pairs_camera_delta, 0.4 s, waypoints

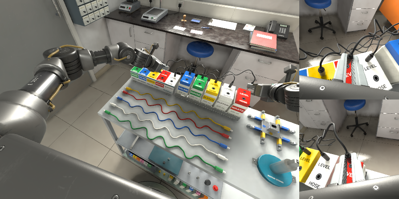R 473 -63 611, 1 -27 96, 100 1 -1, 11. L 91 -193 780, 68 1 73, 55 65 -52, 11. Base. Camera 611, 0 -63 -78

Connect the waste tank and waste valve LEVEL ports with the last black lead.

R: position x=-2 y=+4 z=+5 grip=-11 | L: position x=+1 y=+5 z=+4 grip=-11 | base forward=+0 left=+0 turn_left=+0.0
